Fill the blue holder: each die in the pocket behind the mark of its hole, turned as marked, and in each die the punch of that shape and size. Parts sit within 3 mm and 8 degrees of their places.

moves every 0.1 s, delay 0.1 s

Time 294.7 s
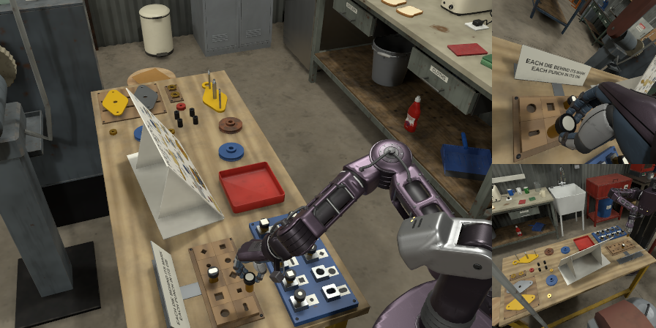C541 R504723413500600500410500544022t512521604i520556605m505553605r492534550l482533545e576662440

R551497522r500501498l500501498e560498509
R551500522e562502505
R551503522e563506501
R551506522e564509496
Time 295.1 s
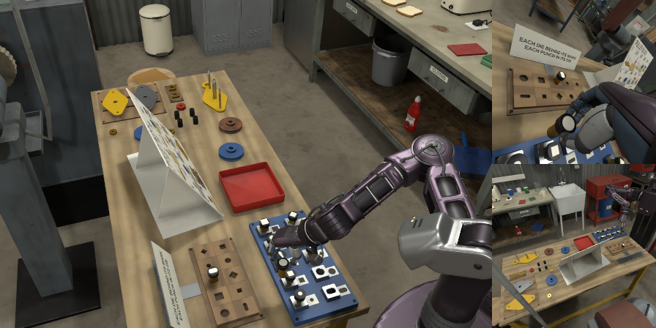C541 R521722421499600500410499544021t512521604i520556605m505553605r492534548l482534543e600661444

R548509520e561511492
R544512519r500501499l500501500e555513488
R535516515
R525520511
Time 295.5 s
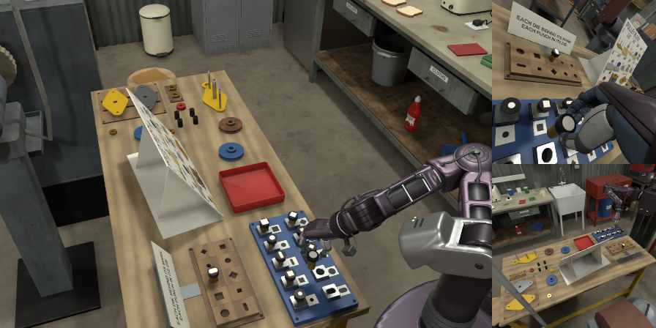C541 R541726430499600500410499544021t512521604i520556605m505553605r492535548l482535543e624665441

R515520506
R507516502
R502510500
hold
